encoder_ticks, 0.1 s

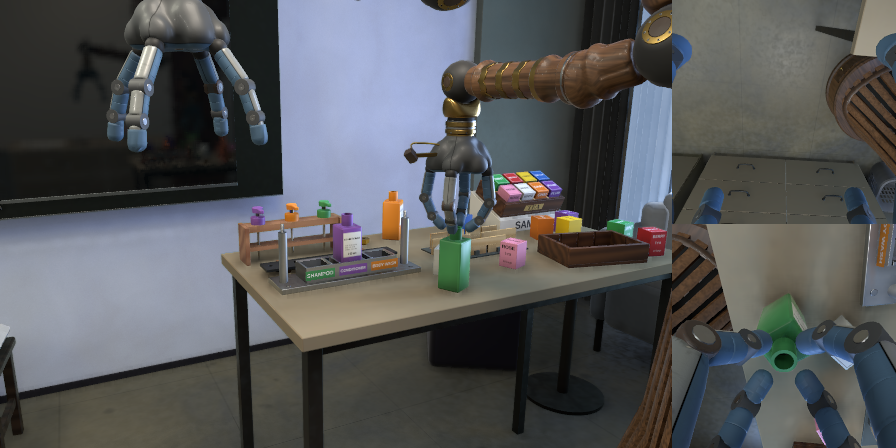R joints 74 -40 -41 122 -25 -89 53, 364 -230 144, 0 0 -100, -5 -100 0, 38, tips 0 -29 179, 29 0 179, 0 29 179, -29 0 178. L joints -50 57 86 104 -58 -100 48, 651 266 359, 0 0 -100, 13 -99 0, 195, tips 0 110 179, 110 0 179, 0 -110 179, -110 0 179. Torso joints 653. Base. Camera 154 909 418, 38 -90 -24, -92 -39 0
2888,1590,1580,3435,1763,1033,2651,38,0,-29,179,29,0,179,0,29,179,-29,0,178,1477,2698,3030,3229,1386,905,2593,195,0,110,179,110,0,179,0,-110,179,-110,0,179,653,0,0,2048

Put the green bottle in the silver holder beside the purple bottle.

2887,1593,1585,3422,1767,1045,2653,38,0,-29,179,29,0,179,0,29,179,-28,0,179,1477,2698,3030,3229,1386,906,2593,195,0,110,179,110,0,179,0,-110,179,-110,0,179,653,0,0,2048
